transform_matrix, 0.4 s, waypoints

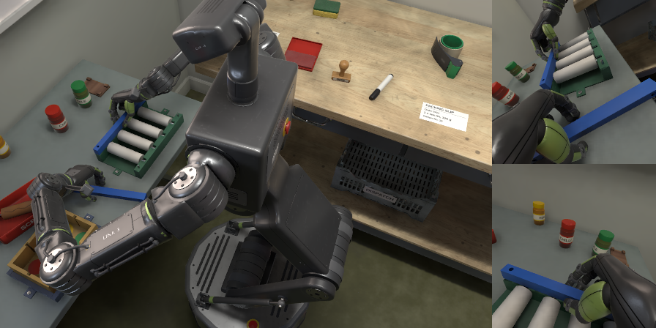R 496 -134 57, 15 42 -89, 98 -14 10, 11, tips 14 31 124, 24 57 124, 4 57 124, -10 40 62, -21 39 57. L 458 105 16, -12 -9 -99, -17 98 -7, 41, tips 15 -19 124, 24 -75 126, 6 -75 126, -10 -40 66, -22 -39 59. Base. Camera -201 628 1147, 19 -55 -81, -95 -32 0
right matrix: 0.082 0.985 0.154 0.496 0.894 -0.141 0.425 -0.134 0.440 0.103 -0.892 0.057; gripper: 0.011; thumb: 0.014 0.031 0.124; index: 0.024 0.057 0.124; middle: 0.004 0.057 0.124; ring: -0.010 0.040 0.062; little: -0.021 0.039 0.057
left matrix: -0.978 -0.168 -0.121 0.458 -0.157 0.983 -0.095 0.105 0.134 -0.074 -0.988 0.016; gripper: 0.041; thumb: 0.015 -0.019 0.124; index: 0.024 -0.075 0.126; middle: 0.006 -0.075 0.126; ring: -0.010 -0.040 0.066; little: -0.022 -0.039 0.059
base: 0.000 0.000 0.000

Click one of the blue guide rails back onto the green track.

right matrix: 0.080 0.984 0.159 0.492 0.893 -0.142 0.426 -0.135 0.442 0.108 -0.890 0.040; gripper: 0.000; thumb: 0.020 0.070 0.105; index: 0.021 0.040 0.117; middle: 0.005 0.040 0.115; ring: -0.010 0.041 0.058; little: -0.021 0.040 0.054
left matrix: -0.978 -0.167 -0.122 0.458 -0.156 0.983 -0.098 0.105 0.136 -0.076 -0.988 0.015; thumb: 0.014 -0.019 0.124; little: -0.021 -0.038 0.059
